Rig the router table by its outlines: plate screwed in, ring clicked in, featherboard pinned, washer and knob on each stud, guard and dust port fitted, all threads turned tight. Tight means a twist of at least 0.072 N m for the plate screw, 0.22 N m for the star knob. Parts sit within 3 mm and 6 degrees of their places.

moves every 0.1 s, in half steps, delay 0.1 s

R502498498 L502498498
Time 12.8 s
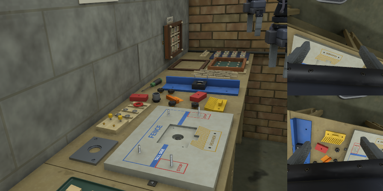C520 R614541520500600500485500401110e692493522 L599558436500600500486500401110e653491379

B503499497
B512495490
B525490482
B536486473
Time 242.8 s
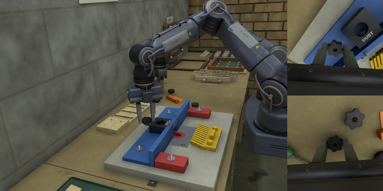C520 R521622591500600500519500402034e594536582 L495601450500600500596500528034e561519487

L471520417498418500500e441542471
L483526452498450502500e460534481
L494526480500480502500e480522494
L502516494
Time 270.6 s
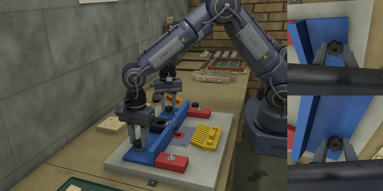C520 R521612501500600500400500507034e586519529 L489611433500600500417500556034e553508440

R502500500500588500500
R502500500500542500500
hold
R502500500500502500500
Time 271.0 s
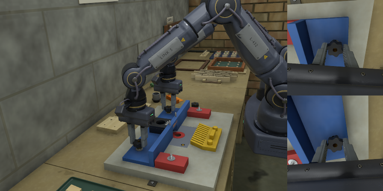C520 R521612501500600500416500555034e588518524 L489611433500600500417500556034e553508440

hold
hold
R502500500500498500510
hold
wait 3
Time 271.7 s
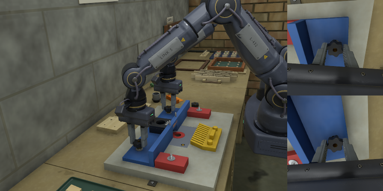C520 R521612501500600500417500556034e588518524 L489611433500600500417500556034e553508440

hold
R504498502500474500500
R504498502500428500500
R502498502500396500500e487510538
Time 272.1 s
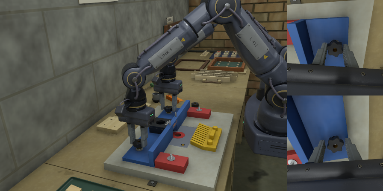C520 R521612501500600500413500549044e587518524 L489611433500600500417500556034e553508440

R502498502500388500500
R502500502498388500500
R502500500500388500500
R502498500500386500500
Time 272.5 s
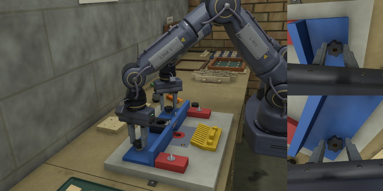C520 R521612501500600500404500471044e585520532 L489611433500600500417500556034e553508440

R504498500500386500500
R502500502500388500500
R502498502500386500500
R502498502500386500500e489520530
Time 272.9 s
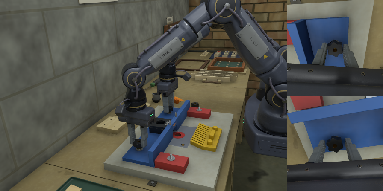C520 R521613501501600500460500408044e583522537 L489611433500600500417500556034e553508440

R502498502500388500500
R502500500500386500500
R502498500500388500500
R504498502500386500500
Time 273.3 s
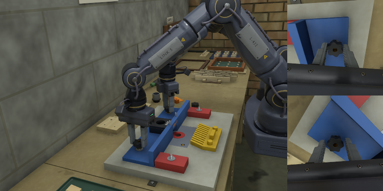C520 R521612501500600500543500410044e581526543 L489611433500600500417500556034e553508440

R502498502498388500500
R502500500500386500500e490526524
R502500500500384502500
R502500500500388500500
